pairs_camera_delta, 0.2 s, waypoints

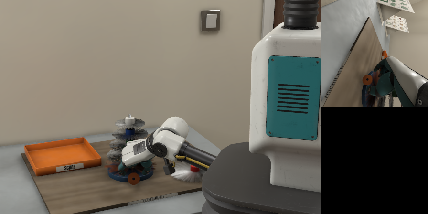R -80 198 1548, -7 58 81, -99 3 -10, 31, tips 15 15 124, 15 79 125, 6 43 74, -10 40 66, -22 40 60. Base. Camera 1468, 0 -96 -29

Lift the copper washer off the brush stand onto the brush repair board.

position x=-1 y=+2 z=+0 rotation rx=+0.3 ry=-0.2 rz=+0.0 grip=+1 thumb thumb_x=+0 thumb_y=+0 thumb_z=+0 index index_x=+0 index_y=+1 index_z=+0 middle middle_x=+0 middle_y=+0 middle_z=+0 ring ring_x=+0 ring_y=+0 ring_z=+0 little little_x=+0 little_y=+0 little_z=+0 | base forward=+0 left=+0 turn_left=+0.0
